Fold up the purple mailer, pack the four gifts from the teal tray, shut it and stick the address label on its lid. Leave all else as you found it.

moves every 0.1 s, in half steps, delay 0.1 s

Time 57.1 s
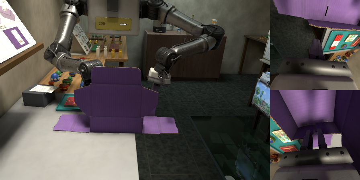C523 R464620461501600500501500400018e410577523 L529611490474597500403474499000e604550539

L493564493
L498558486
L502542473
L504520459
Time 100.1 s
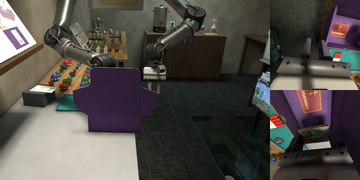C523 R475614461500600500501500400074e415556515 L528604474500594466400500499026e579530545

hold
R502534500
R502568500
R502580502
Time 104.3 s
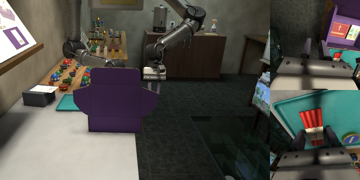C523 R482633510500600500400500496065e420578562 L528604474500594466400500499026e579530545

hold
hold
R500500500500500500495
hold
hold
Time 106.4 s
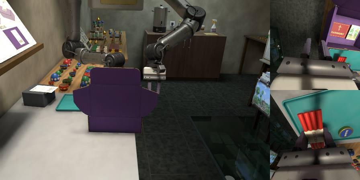C523 R482621510500600500400500496047e420578562 L528604474500594466400500499026e579530546

R510444458500464500500
R515468435500444500500
R519486419500428500500
R520496412500422500500
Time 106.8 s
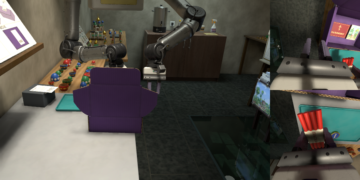C523 R485611499500600500407500463047e420576550 L528604474500594466400500499026e579530546

R520498412500422500500
R523496414500422500500
R522496412500420498500
R520496412500420498500
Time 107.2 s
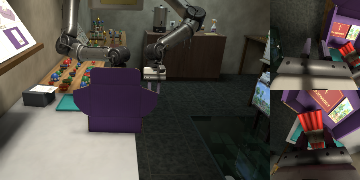C523 R490610480499600500443500418047e423567530 L528604474500594466400500499026e579530546

R519498415500422500500
R518512427498434500500
R515526445498450498500
R506522473500472500500
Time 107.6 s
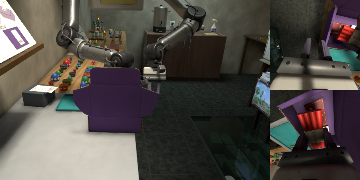C523 R494612463500600500492500400047e429556515 L528604474500594466400500499026e579530546

R501510492500490500500
hold
hold
hold
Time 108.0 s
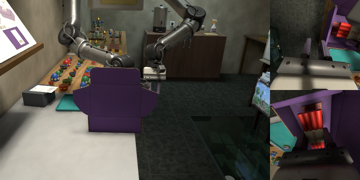C523 R494614461500600500501500400047e432554513 L528604474500594466400500499026e579530545

hold
R500530500
R498560500
R499568504
R498562502
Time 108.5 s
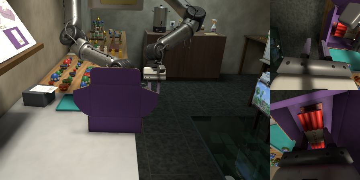C523 R494620461500600500501500400047e435555514 L528604474500594466400500499026e579530545

R498548498
R500534498500500500510
R500518500
hold
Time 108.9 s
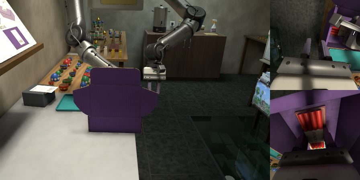C523 R493631461500600500501500400047e441554515 L528604474500594466400500499026e579530545

R500500500
hold
hold
hold
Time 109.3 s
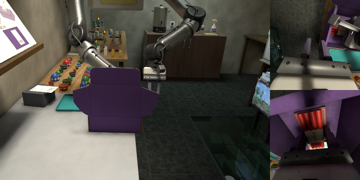C523 R494632461500600500501500400057e441554515 L528604474500594466400500499026e579530545

hold
R500460500
R500422502
R493414507500504500500
R486426518500510500503
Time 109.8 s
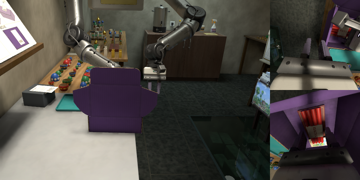C523 R494624461500600500501500400057e436555515 L528604474500594466400500499026e579530546

R475446536500520500500
R463466554500530500500
R453484569502540500500e429532540
R446494580502546500500
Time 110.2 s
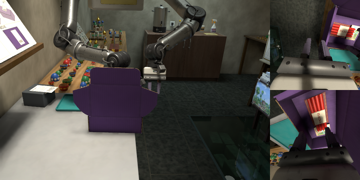C523 R489611468500600499487499401058e424559518 L528604474500594466400500499026e579530546

R443498585500548500500
R443500587500548500500
R443500587502548502500
R443500585502548502500
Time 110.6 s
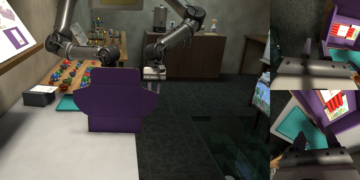C523 R477610486500600499454500411060e408566531 L528604474500594466400500499026e579530546

R445500582500548500500
R443500585500546500500
R443500585500546500500
R447502582502546500500
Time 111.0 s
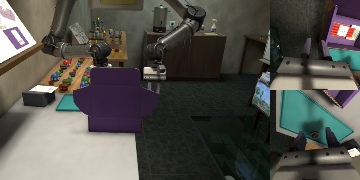C523 R465610504500600500426500433060e396571548 L528604474500594466400500499026e579530545

R455512569502540500500
R465528553500530502500
R480548529500516502500
R493560511500506500500
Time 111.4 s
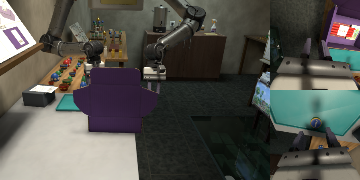C523 R455613519500600500409500458060e387572565 L528604474500594466400500499026e579530546

R500540500
R500514500
hold
R500500500
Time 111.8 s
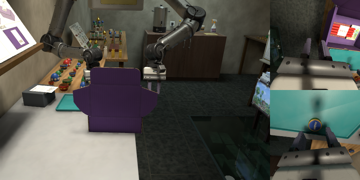C523 R454621521500600500408500460060e387572568 L528604474500594466400500499026e579530546

R502502500
R502522498
R501542496
R502548498
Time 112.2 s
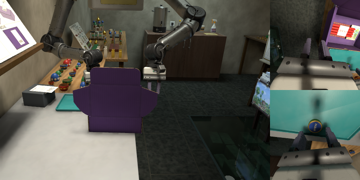C523 R454625520500600500408500460060e388572568 L528604474500594466400500499026e579530546

R502544498
R500536498
R500526500
R500514500
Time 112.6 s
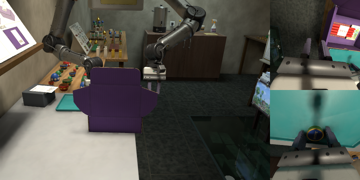C523 R454633520500600500408500460060e390573568 L528604474500594466400500499026e579530545

hold
hold
R500498500500500500495
R500500500
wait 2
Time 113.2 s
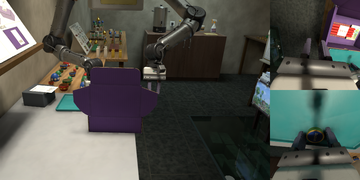C523 R454635520500600500408500460060e390573568 L528604474500594466400500499026e579530545

hold
R500500500500500500495
hold
R500500500500500500495
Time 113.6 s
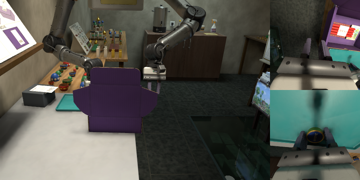C523 R454635520500600500408500460050e390573568 L528604474500594466400500499026e579530545

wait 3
R500500500500500500495
hold
hold
R500470500
R502438500
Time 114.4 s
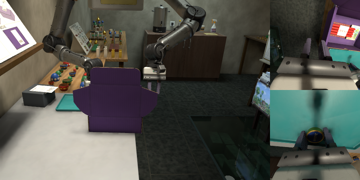C523 R454635520500600500408500460048e390573568 L528604474500594466400500499026e579530545

R500416498
R503412494500498500500
R513424478500488500500
R529444458500476500500
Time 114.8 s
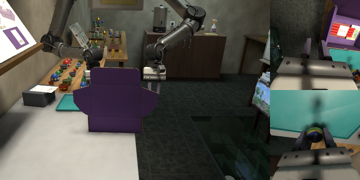C523 R455618519500600500409500459048e388572567 L528604474500594466400500499026e579530546

R544468435500464500500
R554488420500454500500
R559496413500450500500
R558498411500450500500
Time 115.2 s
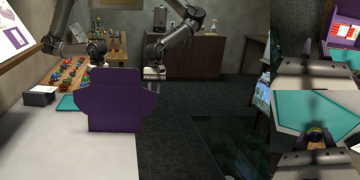C523 R463611507500600500422500438048e395572551 L528604474500594466400500499026e579530546

R558498411500450500500
R559496413500450500500
R559496413500450500500
R559496413500450498500
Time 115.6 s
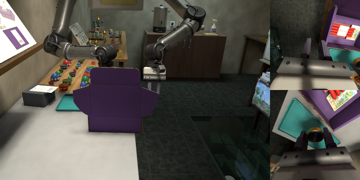C523 R476610488499600500451500413048e407567532 L528604474500594466400500499026e579530545

R559496413500452498500
R555500416498452500500
R548516427498458500500
R539528444500468500500
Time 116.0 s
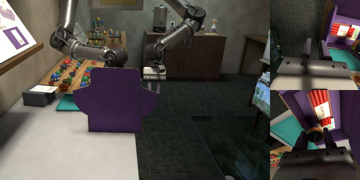C523 R488610469500600500485500401048e423558517 L528604474500594466400500499026e579530545

R520522471500482500500
hold
hold
hold
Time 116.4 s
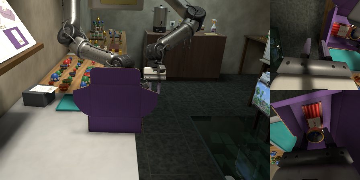C523 R494614461499600500501500400048e432554512 L528604474500594466400500499026e579530545

hold
hold
R500528500
R500554500
